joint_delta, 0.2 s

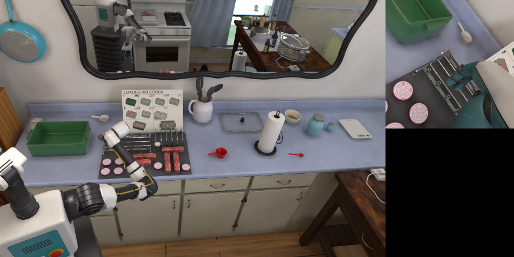R joints 19 48 117 48 -90 16, 476 -380 199, 0 0 -100, 100 8 0, 74, tips 15 2 125, 24 91 126, 6 91 125, -10 40 66, -21 39 60. Torso joints 446. Base. Camera -642 -214 1312, 64 -38 -66, -45 -89 7

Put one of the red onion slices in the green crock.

R499503499503503500500t500500500i500500500m500500500r500500501l500501500 B500507503
